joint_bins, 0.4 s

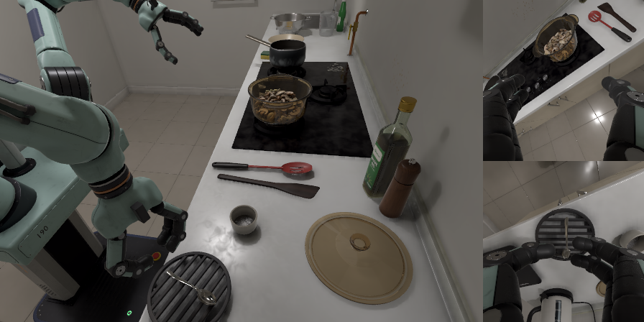R joints 0 22 8 113 -54 53 -44, 566 -238 118, 17 -6 -98, 43 90 2, 24, tips 0 -24 159, 15 23 160, -15 23 161. L joints -35 -50 -38 133 -69 54 53, 396 476 300, 74 -1 -68, -37 -84 -39, 135, tips 0 80 177, 15 -78 178, -15 -78 178. Torso joints 523. Camera 807 -478 581, -18 74 -64, 98 19 -6

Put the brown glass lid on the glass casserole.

130 92 131 142 134 131 116 41 128 128 128 128 128 128 128 128 128 107 171 112 138 121 81 194 182 128 121 128 128 139 128 128 139 128 128
